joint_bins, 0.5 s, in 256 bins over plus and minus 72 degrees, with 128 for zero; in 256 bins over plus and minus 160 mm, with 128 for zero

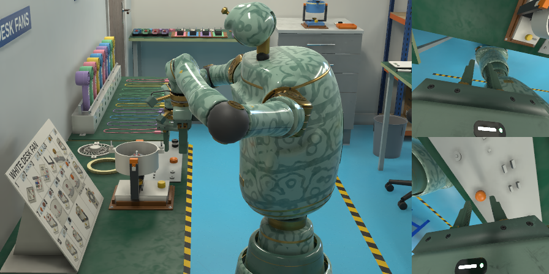R joints 36 74 -38 140 108 -114 -149, 333 -306 52, 0 0 -100, 90 -43 0, 42. L joints 117 50 -82 131 152 -121 114, 367 184 242, -1 -1 -100, -18 -98 1, 26. Torso joints 246. Base. Camera 577 1683 807, -17 -93 -33, -98 17 1

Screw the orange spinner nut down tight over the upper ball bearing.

120 124 125 123 115 133 122 96 128 128 128 128 128 128 128 61 128 128 128 128
